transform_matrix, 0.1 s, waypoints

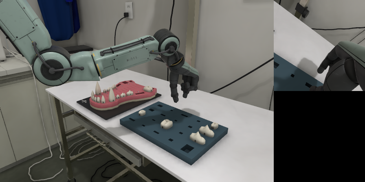R 685 -102 872, 0 1 -100, 99 16 0, 21, tips 20 29 148, 20 85 150, 8 52 89, -13 48 80. Camera 138 -660 1209, 48 79 -38, 85 -53 -3
matrix: -0.164 0.986 0.001 0.685 0.986 0.164 0.006 -0.102 0.005 0.002 -1.000 0.872; gripper: 0.021; thumb: 0.020 0.029 0.148; index: 0.020 0.085 0.150; middle: 0.008 0.052 0.089; ring: -0.013 0.048 0.080

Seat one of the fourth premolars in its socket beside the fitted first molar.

matrix: -0.198 0.980 0.003 0.679 0.980 0.198 0.003 -0.166 0.002 0.003 -1.000 0.872; gripper: 0.018; thumb: 0.020 0.030 0.148; middle: 0.008 0.052 0.090; ring: -0.013 0.049 0.080
